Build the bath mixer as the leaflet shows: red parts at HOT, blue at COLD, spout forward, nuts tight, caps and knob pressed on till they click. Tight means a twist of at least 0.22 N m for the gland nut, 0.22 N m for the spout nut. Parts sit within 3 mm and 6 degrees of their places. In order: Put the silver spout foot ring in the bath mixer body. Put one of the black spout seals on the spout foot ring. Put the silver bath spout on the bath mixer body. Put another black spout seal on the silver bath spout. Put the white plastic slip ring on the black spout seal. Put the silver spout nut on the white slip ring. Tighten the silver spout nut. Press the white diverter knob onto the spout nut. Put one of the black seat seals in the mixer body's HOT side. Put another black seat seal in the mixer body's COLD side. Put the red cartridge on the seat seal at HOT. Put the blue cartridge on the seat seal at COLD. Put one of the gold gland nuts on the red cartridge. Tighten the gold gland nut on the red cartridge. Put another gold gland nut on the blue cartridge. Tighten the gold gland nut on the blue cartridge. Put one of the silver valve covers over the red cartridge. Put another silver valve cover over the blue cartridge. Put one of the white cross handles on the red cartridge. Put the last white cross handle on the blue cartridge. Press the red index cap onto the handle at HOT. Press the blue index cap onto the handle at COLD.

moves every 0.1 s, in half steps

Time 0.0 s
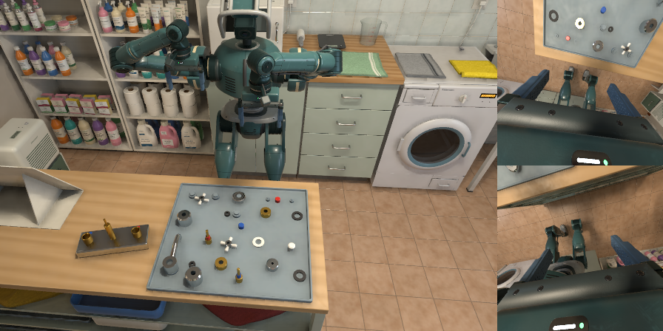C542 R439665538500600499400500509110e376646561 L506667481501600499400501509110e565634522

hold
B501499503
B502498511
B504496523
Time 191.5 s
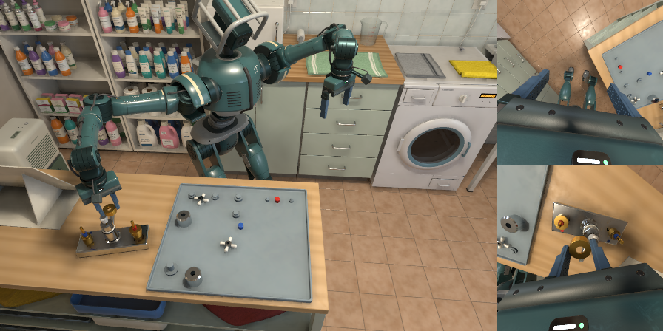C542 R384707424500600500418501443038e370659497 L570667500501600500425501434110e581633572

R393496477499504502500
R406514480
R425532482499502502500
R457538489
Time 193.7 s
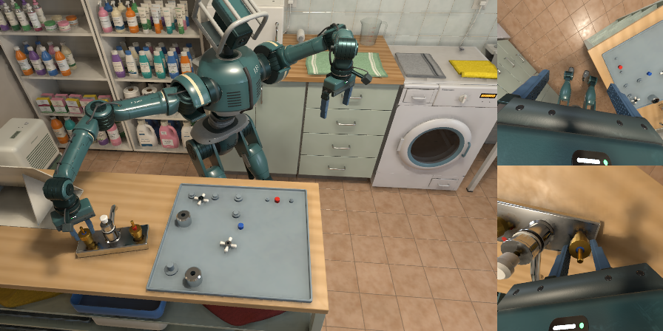C542 R361731419500600500416500446038e371663493 L570667500501600500425501434110e581633572

hold
R500500500
hold
R500504500
R500508500
R500508500
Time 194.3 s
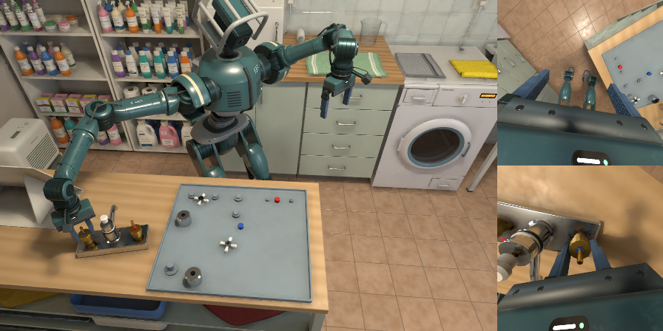C542 R361731419500600500416500446038e371663493 L570667500501600500425501434110e581633572

R500508500
hold
hold
hold
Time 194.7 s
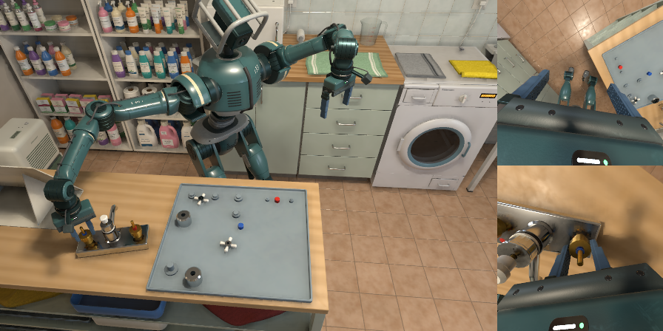C542 R361732419500600500416500446038e371663493 L570667500501600500425501434110e581633572

R500504500500542500500
R500502500500586500500
R500502500500604500500
R500502500500606500500e499504502
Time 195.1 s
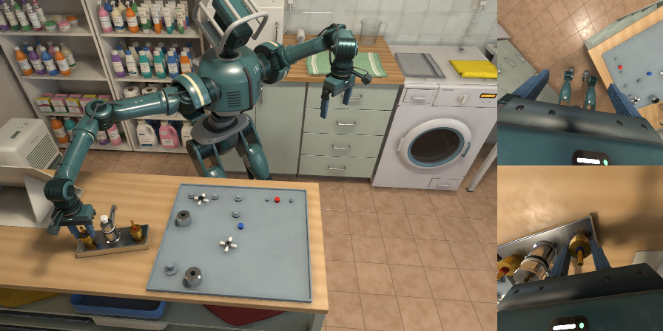C542 R361732419500600499400500504038e372663493 L570667500501600500425501434110e581633572

R500502500500604500500
R500502500500606500500
R500502500500606500500
R500502500500604500500
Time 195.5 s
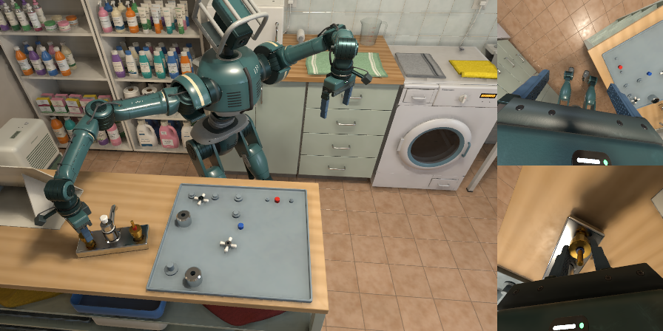C542 R362732419500600499433501574038e372663493 L570666500501600500425501434110e581633572

R500502500500604500500
R500502500500604500500
R500502500500606500500
R500502500499606502500
